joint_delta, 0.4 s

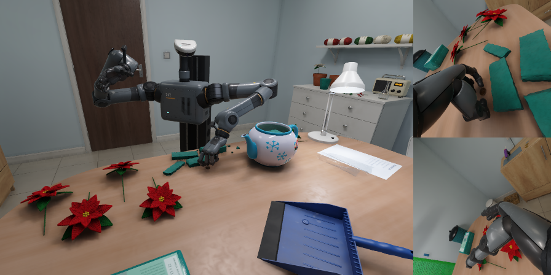R joints 60 59 -12 123 -128 80 -43, 543 -55 376, 57 81 -15, 77 -59 -25, 96, tips 17 -13 122, 29 106 124, 6 107 125, -18 107 121. L joints 114 123 -137 143 63 -36 28, 446 313 11, 0 0 -100, -93 36 0, 16, tips 17 -24 107, 26 -69 109, 6 -44 75, -13 -40 66. Torso joints 444. Camera 1214 577 477, -87 -32 -38, -35 94 2

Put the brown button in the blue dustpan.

R498500500502499499501500 L465477525492489520522501t500500500i500500500m500500499r500500500 T501
